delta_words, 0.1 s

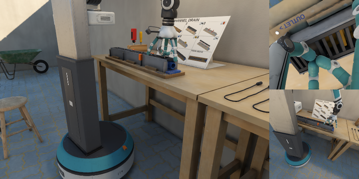R 158 149 945, -6 100 4, 74 1 67, 5, tips 0 -10 134, 90 -30 145, 7 8 133, -7 8 132, -90 -29 145. Base. Camera 1100, 0 34 94, 100 1 0

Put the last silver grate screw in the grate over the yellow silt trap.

R down 2 away 1 close 5t500504497i500500500m496497497r503498498l500500500 B500500500
